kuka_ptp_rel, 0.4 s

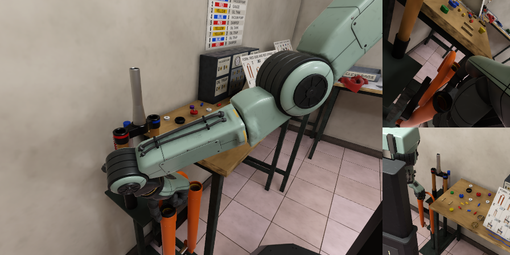R joints -36 33 36 -23 -98 143, 518 201 133, 0 0 -100, -24 -97 0, 34, tips 19 20 149, 19 92 150, 8 54 76, -14 51 67. Torso joints 749. Base. Camera 300 551 622, 35 -80 -48, -91 -42 3

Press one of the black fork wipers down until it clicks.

PTP_REL {A1 -0.01, A2 -0.37, A3 1.15, A4 -0.04, A5 -0.71, A6 -0.30}
GRIP(34.6)
SET_middle({middle_x 0.0, middle_y -0.3, middle_z 10.6})
SET_ring({ring_x 0.0, ring_y -2.1, ring_z 10.1})
